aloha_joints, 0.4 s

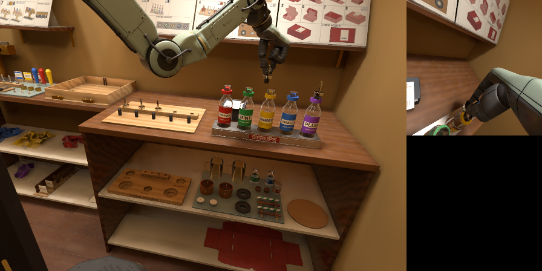R joints 16 35 90 -4 -86 6, 754 -185 279, 4 -1 -100, 92 -38 5, 0, tips 19 43 148, 22 65 150, 8 54 76, -13 52 67. Torso joints 787. Base. Camera -76 -617 439, 66 60 -45, 69 -72 4
[0.274, 0.605, 1.575, -0.070, -1.492, 0.097, 0.00, 0.019, 0.043, 0.148, 0.022, 0.065, 0.150, 0.008, 0.054, 0.076, -0.013, 0.052, 0.067, 0.787, 0.000, 0.000, 0.000]

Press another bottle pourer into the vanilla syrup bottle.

[0.386, 0.736, 1.334, -0.001, -1.372, 0.006, 0.00, 0.022, 0.056, 0.144, 0.024, 0.053, 0.146, 0.008, 0.053, 0.076, -0.013, 0.051, 0.067, 0.787, 0.000, 0.000, 0.000]
